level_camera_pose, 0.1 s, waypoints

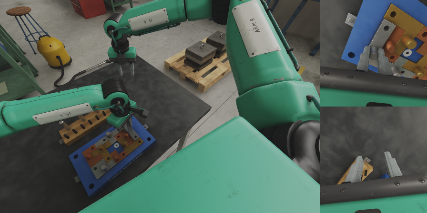R -161 424 530, -1 100 0, 100 1 1, 45. L -136 508 281, -1 100 0, -50 0 -87, 17. Base. Camera 572, 0 80 61, 100 0 0
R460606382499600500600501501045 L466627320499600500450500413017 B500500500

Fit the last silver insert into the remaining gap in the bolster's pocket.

R460606383499600500600501502045 L466628320499600500451499413000 B500500499
